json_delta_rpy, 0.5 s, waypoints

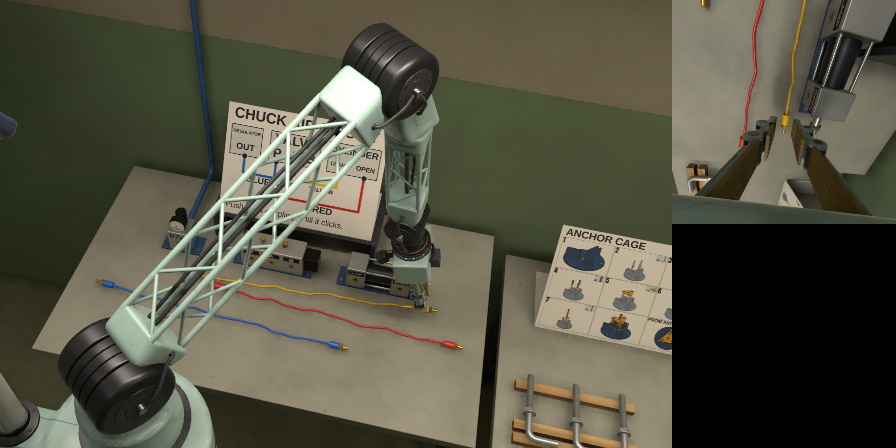R 612 -481 79, 11 -22 -97, 99 6 10, 30. Base. Camera -427 -402 1563, 63 9 -77, 21 -98 5

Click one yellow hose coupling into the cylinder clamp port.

{"arm": {"position": {"x": 8.8, "y": -12.5, "z": -35.3}, "rotation": {"roll": 0.0, "pitch": -0.1, "yaw": -0.1}, "grip": 0.12}, "base": {"forward": 0.0, "left": -0.1, "turn_left": 0.0}}
